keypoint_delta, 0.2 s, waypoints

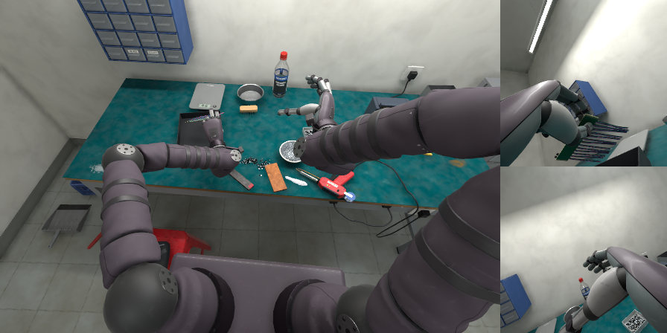R 135 450 559, -57 32 76, 66 -38 65, 114, tips 15 -24 137, 21 109 141, 4 109 141, -13 110 136, -28 111 118. L -158 716 746, -24 35 91, 10 94 -33, 0, tips 14 -35 139, 24 -48 141, 6 -48 140, -9 -37 58, -23 -35 52. Camera 868, 0 83 56, 100 0 0

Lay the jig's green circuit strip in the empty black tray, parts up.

R500500500 L486520538484531476481534481t500490497i499505498m500504498r500500500l500500500
